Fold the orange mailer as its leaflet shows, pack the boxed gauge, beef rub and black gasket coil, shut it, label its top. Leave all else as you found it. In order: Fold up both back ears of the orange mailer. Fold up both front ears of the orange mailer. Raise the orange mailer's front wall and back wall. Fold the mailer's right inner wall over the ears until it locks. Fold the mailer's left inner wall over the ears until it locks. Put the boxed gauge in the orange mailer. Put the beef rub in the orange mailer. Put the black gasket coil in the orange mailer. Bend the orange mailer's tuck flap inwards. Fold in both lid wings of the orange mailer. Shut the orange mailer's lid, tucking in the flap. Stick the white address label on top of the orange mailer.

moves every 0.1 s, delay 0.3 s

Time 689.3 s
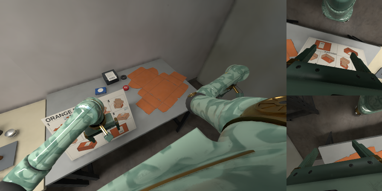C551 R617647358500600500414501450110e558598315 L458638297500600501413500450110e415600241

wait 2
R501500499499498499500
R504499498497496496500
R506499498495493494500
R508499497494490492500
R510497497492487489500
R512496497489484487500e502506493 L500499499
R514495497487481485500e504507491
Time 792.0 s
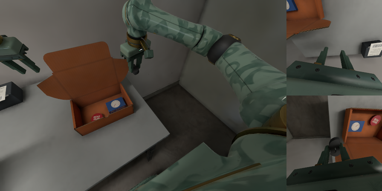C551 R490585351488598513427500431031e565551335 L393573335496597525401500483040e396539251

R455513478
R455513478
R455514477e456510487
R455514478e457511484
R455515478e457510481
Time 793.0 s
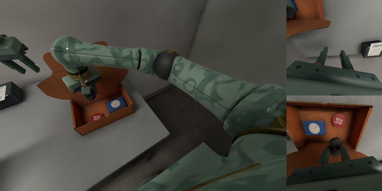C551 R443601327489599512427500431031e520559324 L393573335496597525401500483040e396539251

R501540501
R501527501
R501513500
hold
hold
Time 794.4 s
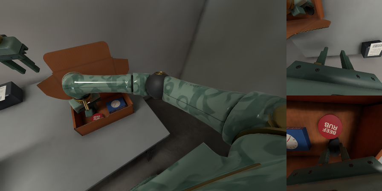C551 R438627325488598513427500431031e516573316 L393573335496597525401500483040e396539251

L514477495504519503500
R501495500 L514478495504519503500
R501477500 L514478495504519503500
R501456500500500500464 L514478495503519503500
R504446498500499500500 L513479495503519503500
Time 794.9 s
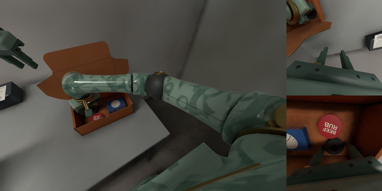C551 R438627325488598513428500431071e516573316 L397566333498595530400497504040e394538249

R507450497500497500500 L513481495504518503500
R510467497500491501500 L513481495504518503500
R513485496500485502500 L515481495504519503500
R517496496500481502500 L523480496504519503500
R519499495500480502500 L529482497503519503500
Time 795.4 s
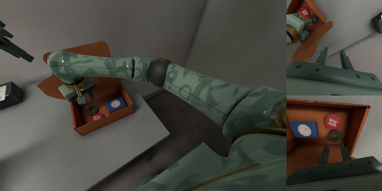C551 R439605324487598513430500429035e517563321 L404555331504593537408489537040e392535247

R519499494500481502500 L528488499503519503500
R520500494500481502500 L523494502504519503500
R520500494501480501500 L520499504504518503500
R520501494501480501500 L522499505504518503500
R520500495500481502500e521512501 L524499506504519503500
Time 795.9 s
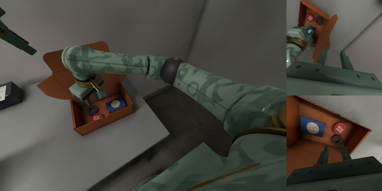C551 R448603322479598507458498409035e528565326 L416547330512591540427481566040e393533247

R520500494500481502500 L524499506504518503500
R520500494500481502500 L515500503502511501500
R520500494500481502500
R520500494500481502500 L500499499500500500500
R520500494500481502500
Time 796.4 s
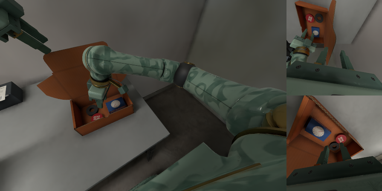C551 R459603319474597500493498400035e540571328 L428547333520589540453472584040e397536252

R520501494500481502500
R520501494501480502500
R520500494501480502500 L500500500
R519500494500482502500e517506497
R513500496500489501500e510505497
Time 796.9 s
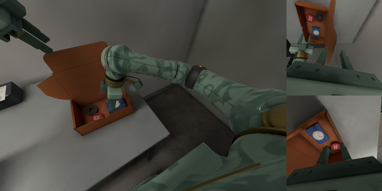C551 R470604316472596491528499404035e551575328 L428547333520589540454472585040e397536253

hold
hold
hold
hold
hold
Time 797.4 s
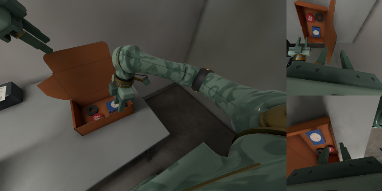C551 R476604315473595485548500412035e558577327 L428547333520589540454472584040e398537253

R500510500 L501511499502500501500
R500520499 L501523499504500502500
R501526499 L500530499504500502500
R501524500500500500465 L500527498504500502460
R501514500 L503518493506500503500
R500504499 L506507490507500504500
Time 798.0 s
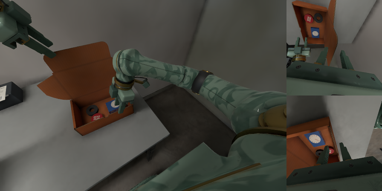C551 R476608314473595485548500412035e559580326 L428552333519588543454469584040e396541252

L505502491506500503500
L503503495504500502500
L502504496508499504500
L502506497514499507500e495523489
L502507497517499509500
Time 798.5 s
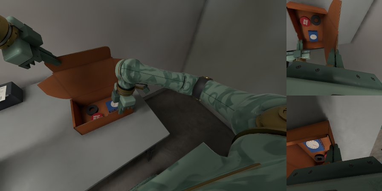C551 R476615315472595486547501412002e560584323 L430560330515585551457459580002e392550247

L502507498517500509500
L502508499516500509500
L501508499516499509500
L501508499516499509500
L501509500516500509500
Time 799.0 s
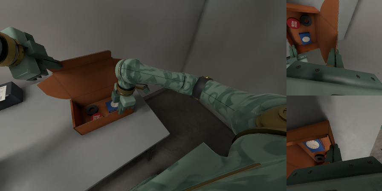C551 R476615315473595486547501412002e560584324 L431561328505571570464436568002e390559241

L501509501516499509500
L500509502516499508500
L500509502515499508500
L499509502516500508500
L499509503516499509500
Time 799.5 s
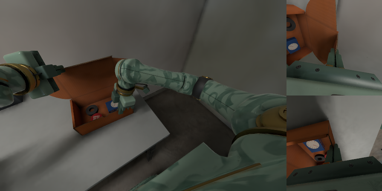C551 R476615315473595486547500412002e560584324 L431564327494545589477412542002e390573232

L498509504516499509500
L498509504516499509500
R500500499 L497509505516499509500
L497509505516499509500
L497509506517499509500
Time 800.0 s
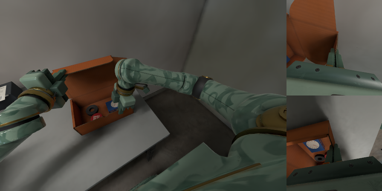C551 R476615315473595486547500412002e560584324 L431568328490514599493401513002e392585222

L496508506517499509500
L496508506517499509500
L495508507516499509500e521519498
L496508507516499509528e518514503
L498505505510499506500e511507504
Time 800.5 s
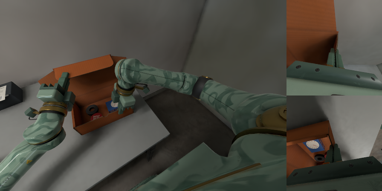C551 R476615315473595486547500412002e560583324 L429572331491481598510402482002e399596215

hold
hold
hold
hold
L504494490493499496500
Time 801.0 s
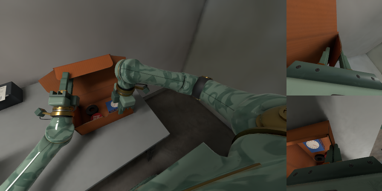C551 R476615315473595486547500412002e560584323 L428576334494460591521410462030e406602216

L509487480486499492510e490496488
L512484475483500491500
L509486477483500491500
L499489477482500491500
L488491477482499491500
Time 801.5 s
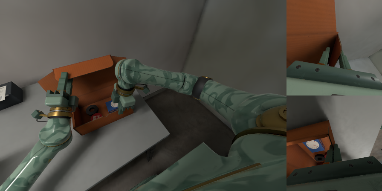C551 R476615315473595486547500412002e560584323 L429573329490469595515406471030e404602213

L480492477483499491500
L478493479483499491500
L478495483482498491500
R500499500500500500528 L480497488482498491500
L481499493482499490500
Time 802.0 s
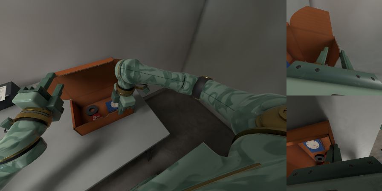C551 R476615314473595486547500412002e560584323 L427568317487502599499400502040e393592209

R500496500500500501532 L482500497483500490500
R501478501 L482500499483500490500
R504459505500499500500e498474515 L482501499482500490500
R511453515e504468516 L482501500482500491500
R518457523e512469513 L484502501482500491500
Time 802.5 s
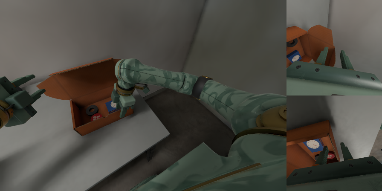C551 R476614314473595486547500412040e560583324 L416566312488535593482407533040e383578208

R522460529e517470511 L488502502482500491500
R522461531e517471509 L491503503483500491500
R522462531e516471507 L494504504483500491500
R522462531e514471505 L496504504482500491500
R519465534e509474504 L498504505482500491500
